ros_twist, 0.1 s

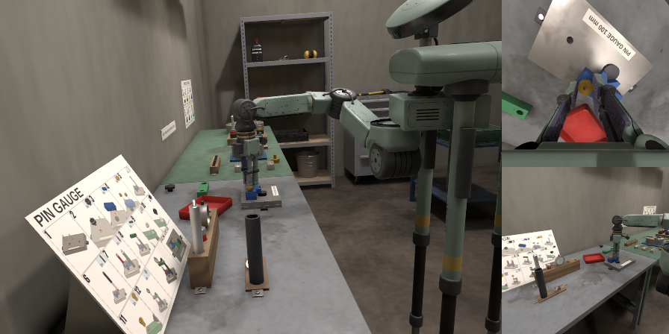R 678 -162 76, 0 0 -100, -72 69 0, 24. Base. Camera 448 1100 446, 17 -95 -25, -99 -16 -7

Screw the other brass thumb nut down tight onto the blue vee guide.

twist: {linear: {x: 0.002, y: -0.004, z: -0.002}, angular: {x: 0.00, y: 0.00, z: 1.07}}
gripper: {position: 0.014}
cmd_vel: {linear: {x: 0.000, y: 0.000}, angular: {z: 0.00}}
